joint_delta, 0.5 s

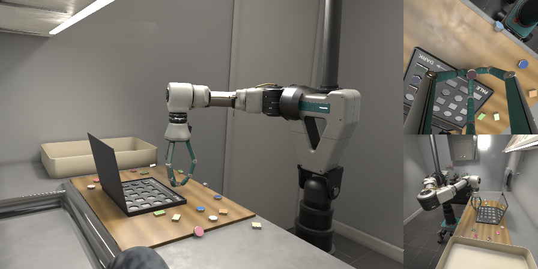R joints 92 60 -83 130 92 -94 -22, 486 -222 888, 0 1 -100, -4 100 1, 21, tips 0 -15 199, 17 10 200, -14 8 200. Torso joints 274. Base. Camera 968 600 1228, -57 -80 -18, -82 57 4

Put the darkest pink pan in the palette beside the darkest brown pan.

R513493490424501499668485t500506498i490494497m510496497 B500500500
